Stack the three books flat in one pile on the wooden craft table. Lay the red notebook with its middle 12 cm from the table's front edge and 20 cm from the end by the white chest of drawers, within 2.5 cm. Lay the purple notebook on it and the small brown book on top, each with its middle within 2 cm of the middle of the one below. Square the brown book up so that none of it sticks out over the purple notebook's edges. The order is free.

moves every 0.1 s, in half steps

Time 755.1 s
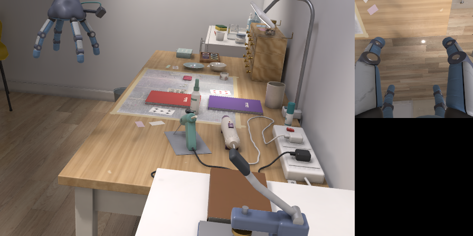C522 R429567528499600496419497441150t500414647i586500647m500586647r414500647e394512586

hold
Ri503500499r497500499
Ri511500495r489500495
Ri517500491r483500491
Ri519500489r481500489
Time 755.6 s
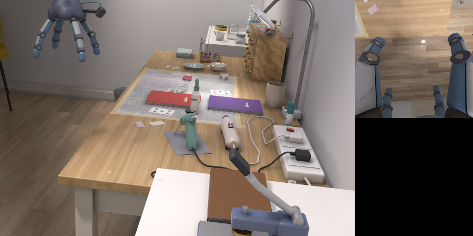C522 R429567528499600496419497441150t500414647i598500641m500586647r402500641e394512586

Ri516500489r484500489
Ri512500491r488500491
Ri508500493r492500493
Ri505500496r495500496
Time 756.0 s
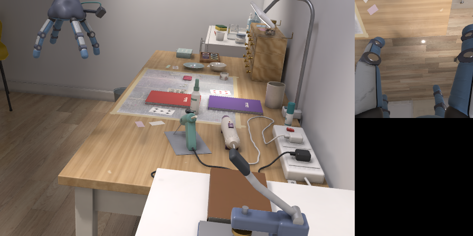C522 R429567528499600496419497441150t500414647i613500630m500586647r387500630e394512586

hold
R497500514496498498500
R493502533492496495500
R487504551486496490500
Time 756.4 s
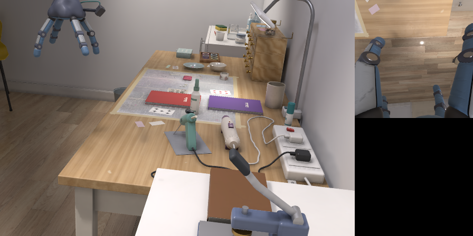C522 R428568532502600492420497440150t500414647i615500629m500586647r385500629e392516591

R486502556479494485500
R483504563474494481500
R484502565473492479500
R483502577480490484500
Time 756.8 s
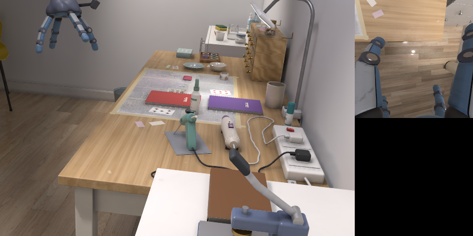C522 R425568545516595475423497436150t500414647i615500629m500586647r385500629e380527611

R479502591490488492500
R478504599496486498500
R477504602500484500500
R478504604503484501500
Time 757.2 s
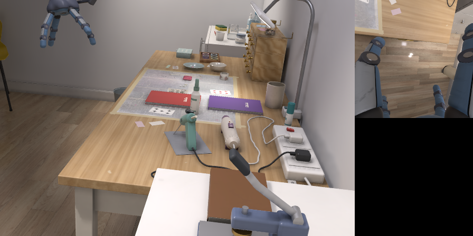C522 R421568567521594474430496429150t500414647i615500629m500586647r385500629e368531630

R480502603506486501500
R479502601506488501500
R479504598504488500500
R481504586504488500500
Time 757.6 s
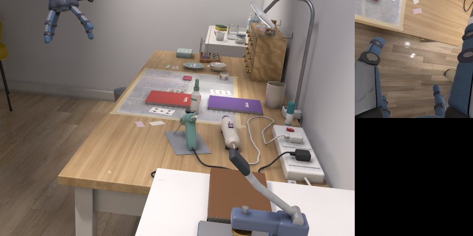C522 R416569588523595479437498422150t500414647i615500629m500586647r385500629e356530642

R486502568506492498500
R492502543504496500500
hold
hold
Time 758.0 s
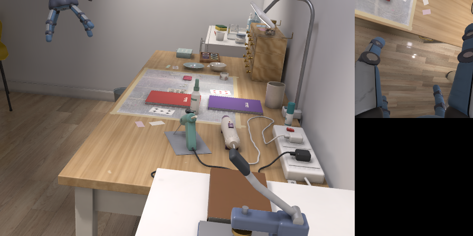C522 R415569596524595481439500421150t500414647i615500629m500586647r385500629e348528646

hold
hold
B503500503
B512498512
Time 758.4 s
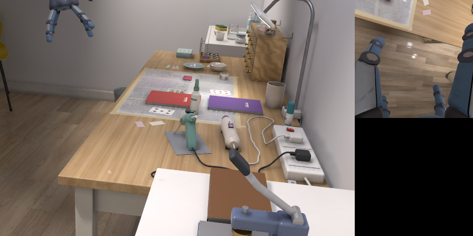C522 R415569596524595482440500420150t500414647i615500629m500586647r385500629e349528646

B524497525
B537496537
B547495548
B555494556
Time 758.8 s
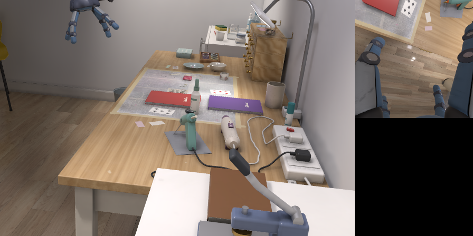C522 R436569598526595485449500414150t500414647i615500629m500586647r385500629e361528641

B561494562
B565495566
B566495568
B564495566
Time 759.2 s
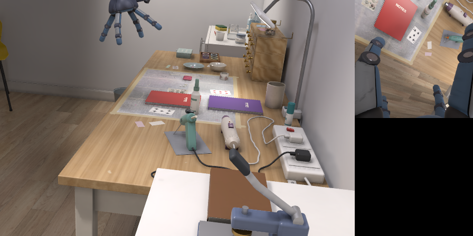C522 R469569608528595490467500405150t500414647i615500629m500586647r385500629e387528636

B560495562
B555495556
B547495548
R498500501 B536496537
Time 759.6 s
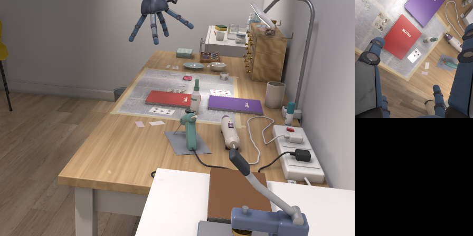C522 R493569621529595495483500402150t500414647i615500629m500586647r385500629e409528635

B524497526
B512499513
hold
hold
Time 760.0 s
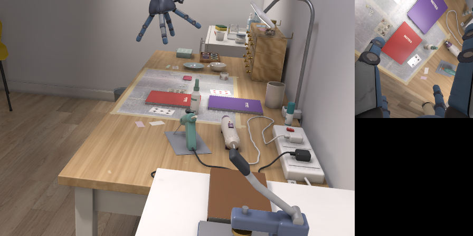C522 R498569624529595496486500401150t500414647i615500629m500586647r385500629e416528635

hold
hold
hold
R500504500
R500514500e500514500
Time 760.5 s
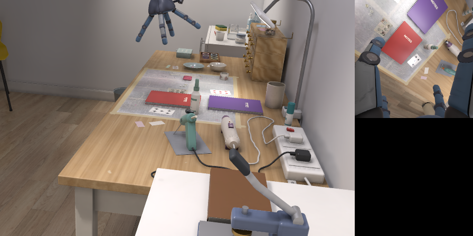C522 R498570624529595496486500401150t500414647i615500629m500586647r385500629e415528635

R500526500e500528500
R500538500e500538500
R500548500e498540501
R500552500e498542501
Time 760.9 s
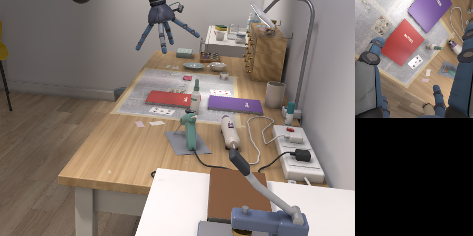C522 R498579624529595496486500401150t500414647i615500629m500586647r385500629e415535635

R500546500e498542501
R500542500e500542500
R500540500e500542500
R500542500e500542500
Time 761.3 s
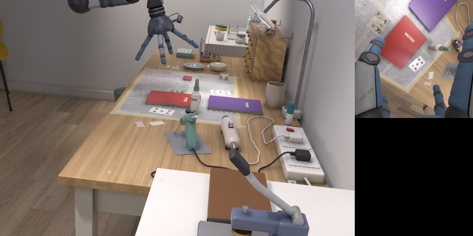C522 R498588624530595496486500401150t500414647i615500629m500586647r385500629e415544635

R500542500e500542500
R500540500e500542500
R500538500e500542500
R500540500e500542500
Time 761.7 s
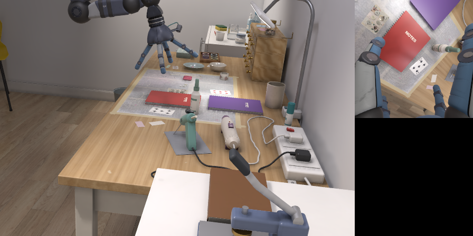C522 R498597624530595496486500401150t500414647i615500629m500586647r385500629e415553635

R500542500e500542500
R500542500e500542500
R500538500e500542500
R500528500e504542500
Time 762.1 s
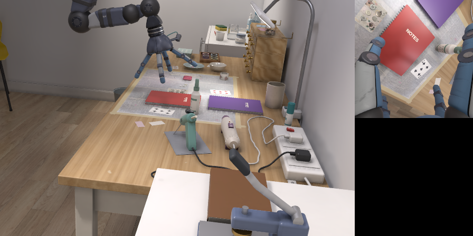C522 R498605624529595496486500401150t500414647i615500629m500586647r385500629e415562635

R500516500e504528500
hold
hold
hold
hold
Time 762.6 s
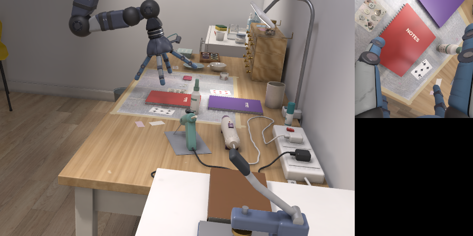C522 R498606624529595496486500401150t500414647i615500629m500586647r385500629e416565635

R512516516502500503500
R525532532504498507500
R537546540506498517500
R537556543506498529500
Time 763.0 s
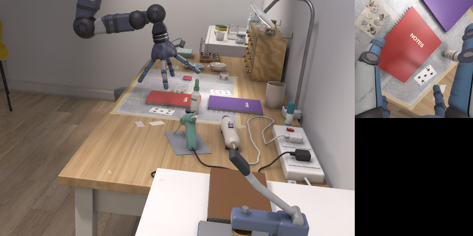C522 R502613630523597498487501401150t500414647i615500629m500586647r385500629e422567633

R536558539504496533500
R525558529500496531500
R512558516499498522500
R504556507500500512500
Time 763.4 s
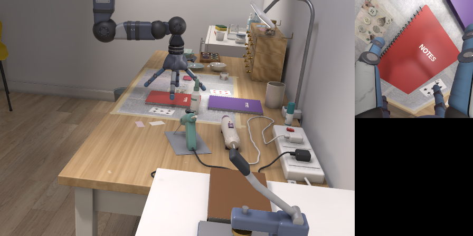C522 R507625636502600499489500401150t500414647i615500629m500586647r385500629e439569632

R499544503
R501530502
R500516500
hold
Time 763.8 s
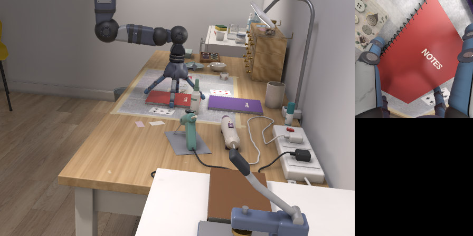C522 R507632636500600500488500401150t500414646i615500629m500587646r385500629e440568632

hold
R500502500t500503500m500497500
Rt500506500m500494500
R500500500
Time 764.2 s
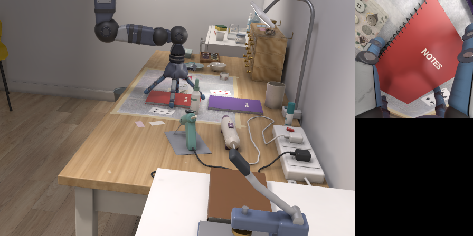C522 R507632636501600500489500401150t500415646i615500629m500585646r385500629e440569632

Rt500506501m500498501
Rt500511504i498500502m500483505r502500502
Rt500521505i494500505m500466506r506500505
Rt500531505m500451504r506500505
Ri494500505m500453504r506500505
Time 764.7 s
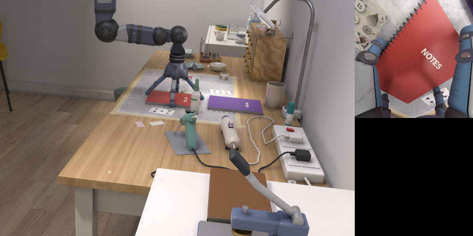C522 R507632636501600500489500401149t500417647i610500633m500582647r390500633e440569632

R500498500t500531504i494500505m500453503r506500505
R500486500i494500505r506500505
R497470499i493500505r506500505
R483458496501500490500t500531504r507500505
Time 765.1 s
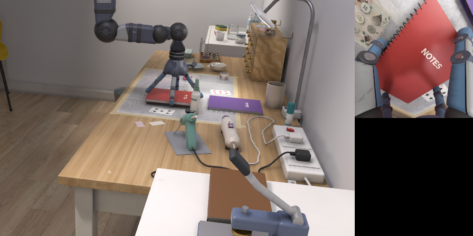C522 R507628636501600500489500401149t500418647i607500636m500582647r392500635e440569632

R465454494502500480500
R448462485501500471500
R448470478500500467500
R450478473497500473500
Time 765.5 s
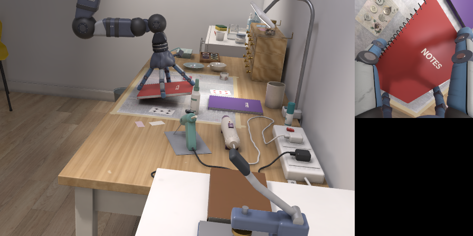C522 R497620633522598501489503401149t500418647i607500636m500582647r392500635e419567632

R460482473497500481500
R479490482497500488500
R492496491
hold
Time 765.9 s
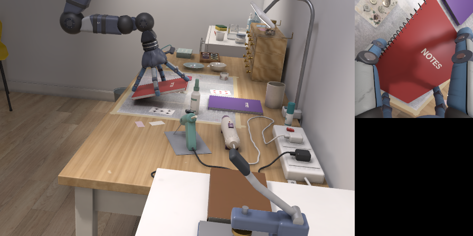C522 R493619630529596499489502401149t500418647i607500636m500582647r392500635e408563633

hold
hold
hold
R484492482496500500500
R467486459494500502500
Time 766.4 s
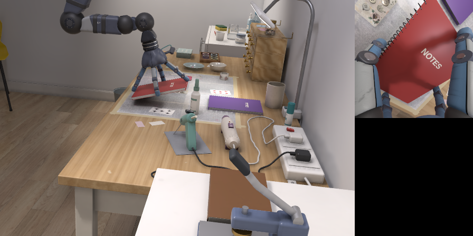C522 R493619629529596499489502401149t500418647i607500636m500582647r392500635e407563634

R452484436489502502500
R449482416485502502500
R451484403483504506500
R457486395482504509500
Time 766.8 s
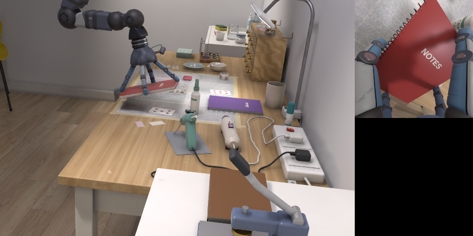C522 R483615615527596490488493401149t500418647i607500636m500582647r392500635e404560646

R465488388483504511500
R465490385484502512500
R471494383486502511500
R476496383489504509500
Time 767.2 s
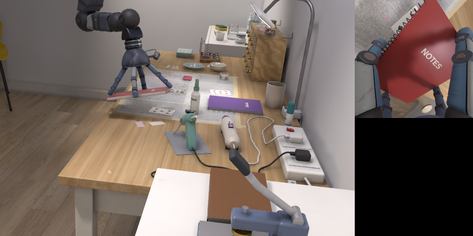C522 R475613589519596478488480403149t500418647i607500636m500582647r392500635e420564653

R480496382491504508500
R484498380490502506500
R486500381490502506500
R490504383492502505500
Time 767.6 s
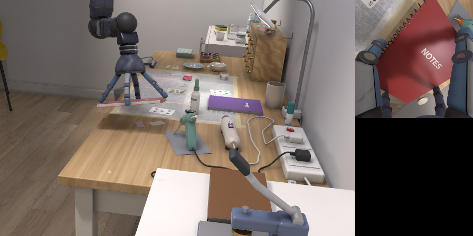C522 R472614565514595472487474404149t500418647i607500636m500582647r392500635e434568641

R493506384493502504500
R494510386496502505500
R496514389499502506500
R497518398506502506500
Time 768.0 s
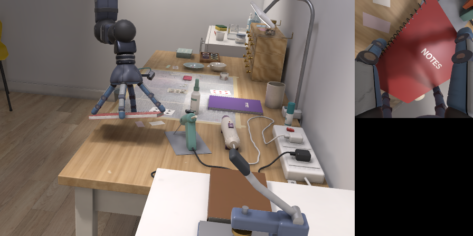C522 R471616541510595470487471405149t500418647i607500636m500582647r392500635e442568622

R498520418517502508500
R500518436528500511500
R502520451532500510500
R502524458531500509500
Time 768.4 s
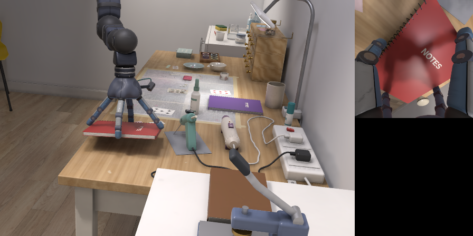C522 R470621528505599484488485402149t500418647i607500636m500582647r392500635e448561598

R501536471523500507500
R498542482515500505500
R497540495
R501528497
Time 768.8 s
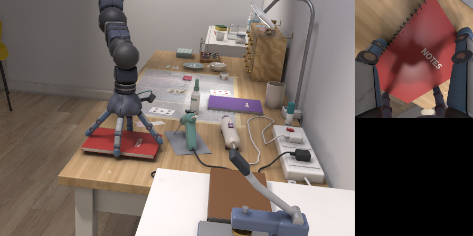C522 R470629523500600500489500401149t500418647i607500636m500582647r392500635e452553585

R501516502500500500500
hold
hold
hold
Rt500515503i497500502m500477504r503500502
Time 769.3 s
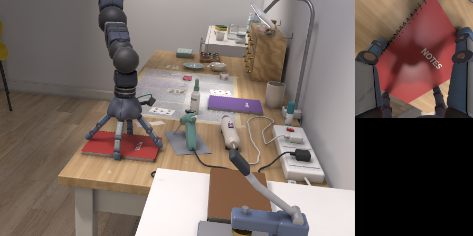C522 R470632522500600500488500401149t500418647i607500636m500582647r392500635e452553585

R500502500t500499500i499500500m500500501r501500500
Ri499500500m500501500r501500500
Ri499500501r501500501
Rt500500501i499500501m500500501r502500502
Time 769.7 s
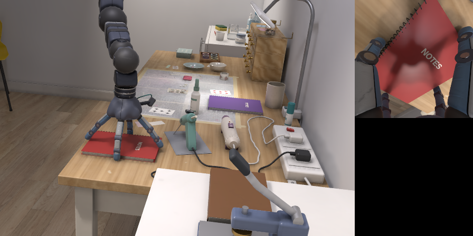C522 R470632522500600500489500401150t500415646i608500634m500585646r391500634e452553585

Rm500500501r504500503
Rt500499501m500501501r501500501
Rt500499500i498500502
R499492503t500499500r501500501
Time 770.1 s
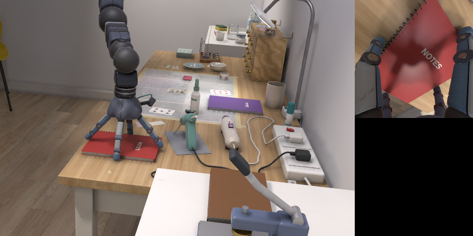C522 R470632522500600500489500401150t500414647i608500635m500587647r392500635e452553585

R499476503m500499500
R502460506494500499500i499500501
R502450518483500496500i501500499r499500499
R501450532474500493500i505500496r496500497
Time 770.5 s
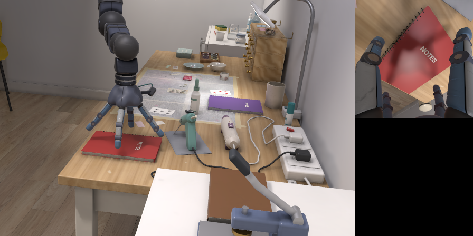C522 R471623525502600492488492401150t500413647i606500636m500586647r393500636e450557591

R502456541468500490500t500501500i504500497
R505458549466500488500
R509458563469500489500i504500496r496500497
R515452576479500489500i504500496r496500496
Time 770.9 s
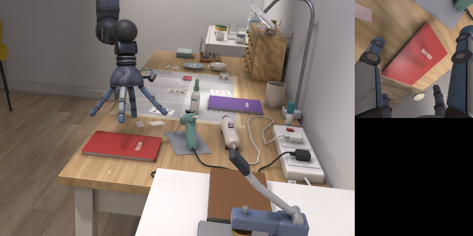C522 R472613536510595470487471405150t500414647i610500633m500586647r389500632e444566613

R519448587493500493500r496500496
R526448594501498494500i502500498
R530452600506498494500
R534458602507498493500
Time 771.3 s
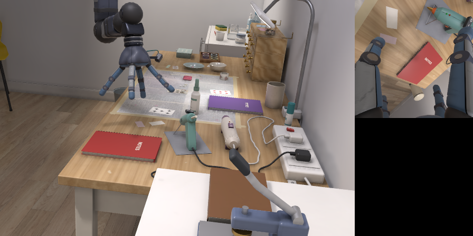C522 R478602556515594470486472405150t500414647i608500635m500586647r386500629e440568628

R538462601507498493500
R542464601509498492500
R547468600511498491500
R553472599512498493500
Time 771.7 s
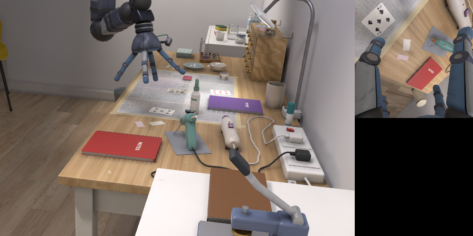C522 R487595577520595476486478403150t500414647i608500635m500586647r386500629e436568635

R559476597512496493500
R564482594512496490500
R568486592515496490500
R574490588514498491500
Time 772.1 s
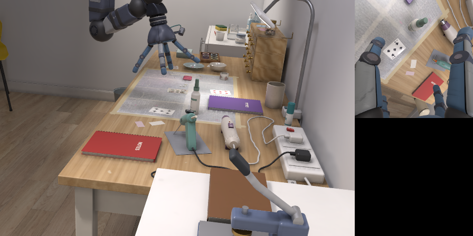C522 R501591597526595484487487402150t500414647i608500635m500586647r386500629e435568634

R583494583514498491500
R587500578512496493500
R591504570512496493500
R597510564510498494500
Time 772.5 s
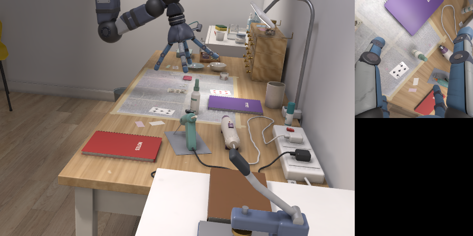C522 R519591612531595491488495401150t500414647i608500635m500586647r386500629e443568631

R600516557510498494500
R603520551508498495500
R605524543507498496500
R608526536506498494500
